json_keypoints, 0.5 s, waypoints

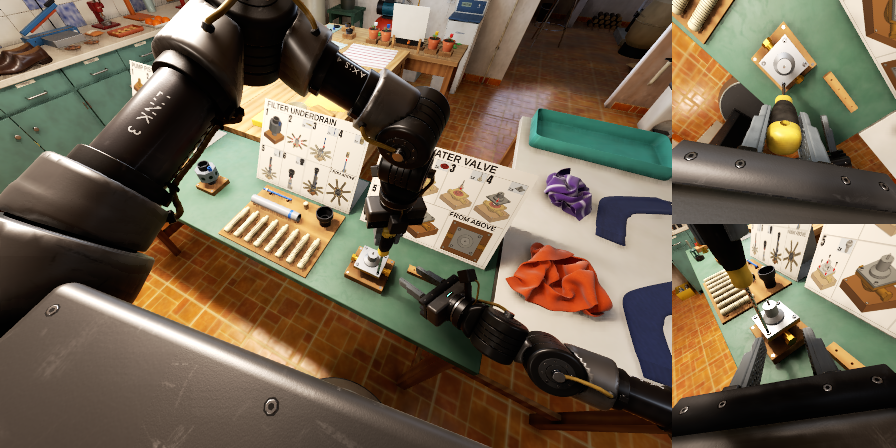R 448 -65 132, 55 72 -42, 79 -61 0, 46. L 470 21 231, 0 0 -100, 41 -91 0, 33. Base. Camera 121 24 706, 58 20 -79, 32 -95 0
{"right": {"points": [381.8, -150.6, 183.1, 422.1, -44.3, 132.2, 474.6, -85.1, 132.1]}, "left": {"points": [469.8, 21.3, 351.0, 480.5, -3.2, 231.1, 459.0, 44.8, 230.9]}, "base": [0.0, 0.0, 0.000]}

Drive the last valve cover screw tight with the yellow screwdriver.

{"right": {"points": [381.8, -150.4, 183.1, 422.1, -44.1, 132.1, 474.6, -84.8, 132.0]}, "left": {"points": [468.5, 18.8, 348.8, 462.0, 10.9, 228.8, 475.5, 26.0, 228.8]}}
